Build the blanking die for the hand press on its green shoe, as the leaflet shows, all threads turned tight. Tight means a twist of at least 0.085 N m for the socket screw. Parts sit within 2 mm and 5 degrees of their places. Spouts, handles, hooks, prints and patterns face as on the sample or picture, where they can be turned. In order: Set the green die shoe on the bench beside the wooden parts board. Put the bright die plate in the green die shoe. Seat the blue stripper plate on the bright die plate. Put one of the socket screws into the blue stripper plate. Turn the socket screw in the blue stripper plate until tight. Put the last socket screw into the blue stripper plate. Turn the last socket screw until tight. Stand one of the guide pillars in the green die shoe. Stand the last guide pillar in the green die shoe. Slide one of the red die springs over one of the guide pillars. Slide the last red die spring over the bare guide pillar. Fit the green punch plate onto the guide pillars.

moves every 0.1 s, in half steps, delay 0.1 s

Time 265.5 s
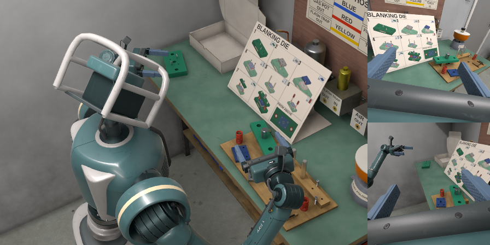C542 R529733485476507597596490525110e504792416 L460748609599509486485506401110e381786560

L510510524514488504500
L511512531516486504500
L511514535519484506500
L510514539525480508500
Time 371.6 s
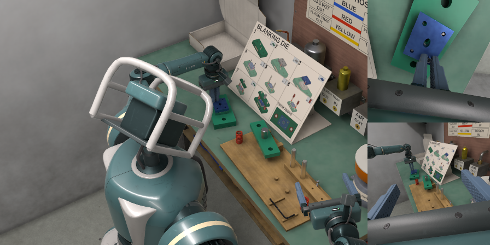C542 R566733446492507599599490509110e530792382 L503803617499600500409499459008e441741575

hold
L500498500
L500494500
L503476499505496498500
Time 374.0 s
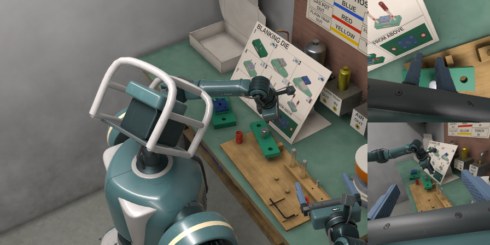C542 R566733446492507599599490509110e530792382 L562786559537591520494524403024e470750567

L559502421477472497500
L557502422478472501500
L554502423479472504500
L553502425479472509500
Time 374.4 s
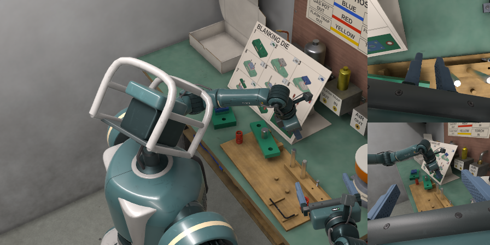C542 R566733446492507599599490509110e530792382 L574787541535593513516508402024e486753558

L551500426480472511500
L546502426483472515500
L539504428486472518500
L521508429487474521500
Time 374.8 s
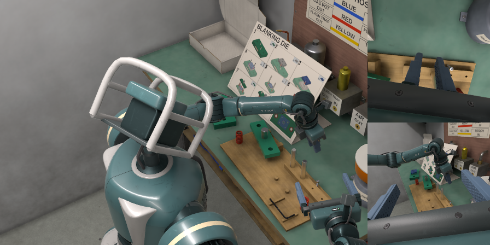C542 R566733446492507599599490509110e530792382 L585787524525597506537496407024e502752543

L502516429490474520500
L490532446494476519500
L486546461497478518500
L489544476496482516500
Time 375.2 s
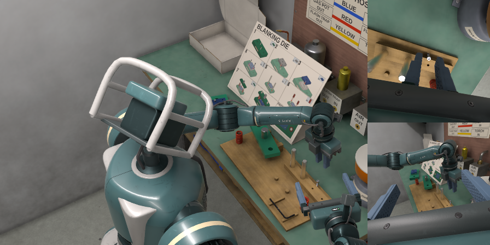C542 R566733446492507599599490509110e530792382 L587791509509600502555497417024e511750529

L492534484497488512500
L495518491500494506500
hold
L499500502
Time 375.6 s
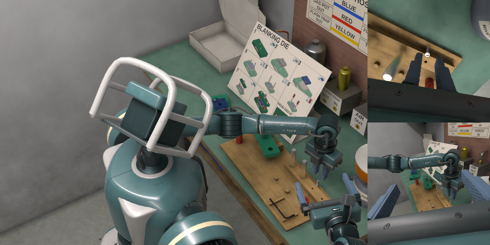C542 R566733446492507599599490509110e530792382 L585799505499600501563501423024e513751524

hold
hold
hold
L496518498
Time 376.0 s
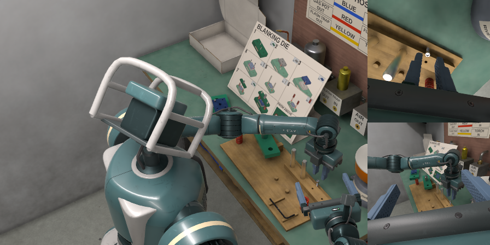C542 R566733446492507599599490509110e530792382 L585799505499600501563501423024e513751524

L494536498
L496536498
L498528499
L500518500
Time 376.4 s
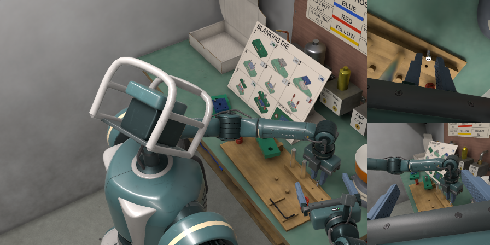C542 R566733446492507599599490509110e530792382 L584805505499600501563501423024e512754524

hold
hold
hold
L500498500500502500476
hold
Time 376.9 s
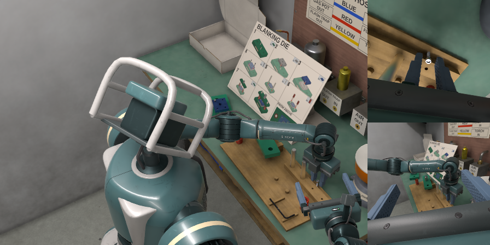C542 R566733446492507599599490509110e530792382 L584807505499600501563501423024e511755524

hold
hold
hold
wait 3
L500476500
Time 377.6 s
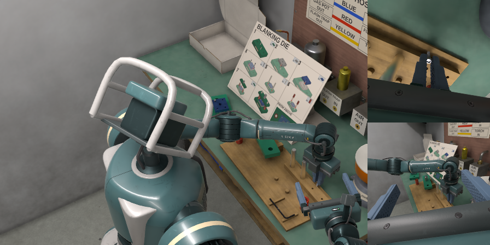C542 R566733446492507599599490509110e530792382 L584807505499600501563501422009e511755524

L499452502501496498500
L501436509499486491500
L499436519501476483500e485500535
L495444537500472478500
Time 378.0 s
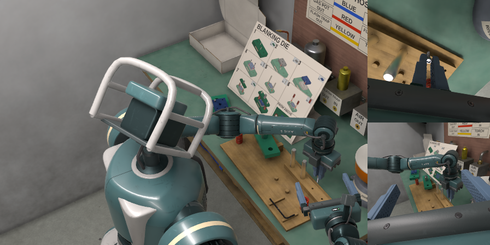C542 R566733446492507599599490509110e530792382 L584798506503600501566499425009e511752527

L491458553500470480500
L488474564500470480500
L486486570500470480500
L482492573500468480500
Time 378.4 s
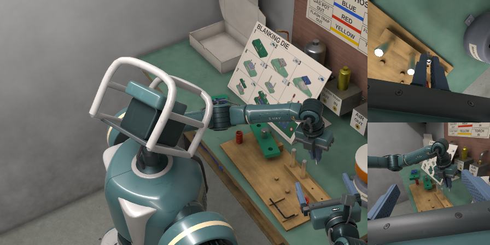C542 R566733446492507599599490509110e530792382 L582788517518598503580487442009e504755538

L478496573500468480500
L473498573499468482500
L469498574498468484500
L464498576499466487500
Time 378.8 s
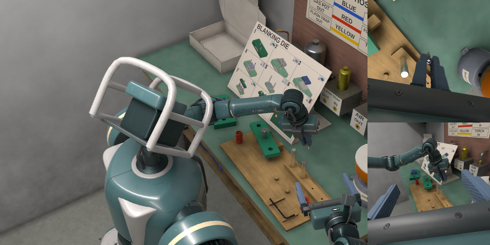C542 R566733446492507599599490509110e530792382 L578787533531595509589474463009e493759550

L460498574499466487500
L455500572498466488500
L451500575495464491500e443514526
L449500574494464493500
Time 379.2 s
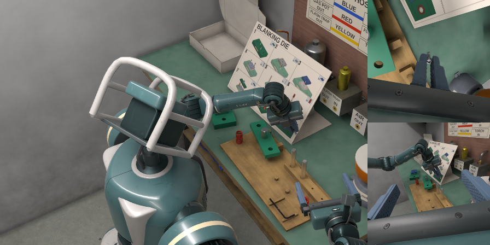C542 R566733446492507599599490509110e530792382 L569786550538591517592464487009e480762558

L446500573494464498500
L444498572494464500500
L445500570492464499500
L443502567491466501500
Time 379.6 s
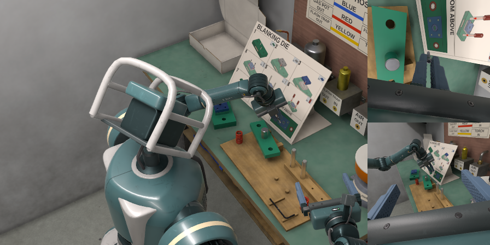C542 R566733446492507599599490509110e530792382 L557786566535591523591461515009e468763563

L443500567490466504500
L442500565489466506500
L442502560486466507500
L442502556486466507500
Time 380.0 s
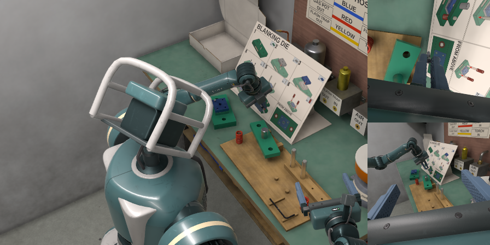C542 R566733446492507599599490509110e530792382 L545786581527593524584465542009e459761567

L441500553485468509500
L440500549485468511500
L438502545485468511500
L437504541485468511500
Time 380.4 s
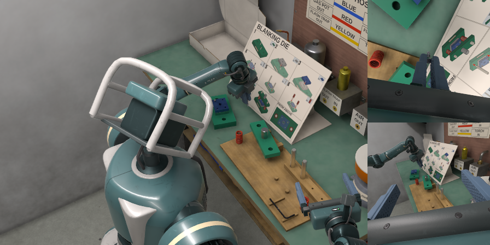C542 R566733446492507599599490509110e530792382 L532786593515597518572476565009e454758569

L441510538483470510500
L447520534483472510500
L451526529485474511500e484486506
L463528521487478510500e490488504
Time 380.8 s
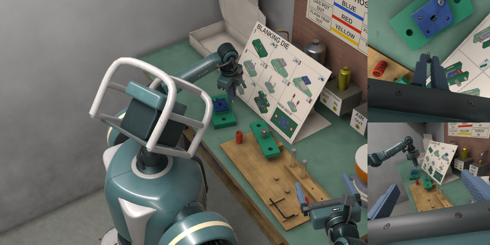C542 R566733446492507599599490509110e530792382 L519789602504600508556491582009e450756570

L477524514491482507500e497496501
L489516506
L497504503497498501500
hold
